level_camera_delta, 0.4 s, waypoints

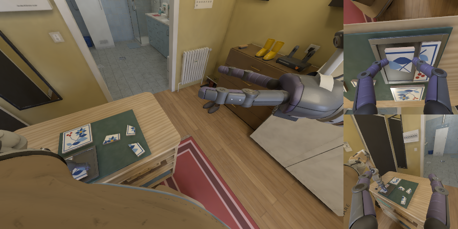R 89 114 189, -88 8 47, 48 20 85, 126, tips 0 -74 146, 0 74 147. L -427 593 150, -6 99 14, -89 1 -45, 52, tips 0 33 146, 0 -35 146. Base. Camera 648, 2 75 66, 100 -2 0

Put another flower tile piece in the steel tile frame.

R500500500 L499509501500499500485t500486497i500521495 B500500500
